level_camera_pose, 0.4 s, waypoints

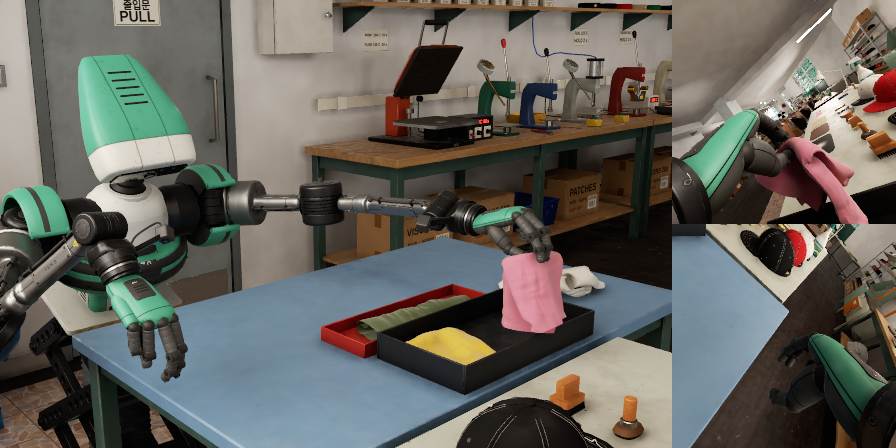R -268 468 1065, 0 100 1, 74 0 -68, 43, tips 15 18 124, 24 76 125, 6 76 125, -10 41 66, -22 39 60. L 345 378 1295, 54 67 -52, -49 74 45, 1, tips 14 -42 122, 23 -57 124, 6 -57 124, -10 -43 56, -22 -41 51. Base. Camera 555, 0 23 97, 100 1 0
R433617516500600501574500432043t500500500i500500500m500500500r500500500l500500500 L586595574554567448451574545001t500500500i500500500m500500500r500500500l500500500 B500500500

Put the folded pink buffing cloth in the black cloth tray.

R433617516500600501574500432044m500499500l500500499 L587598573559566453447575539000t502491497i499505498m500504498r500500501
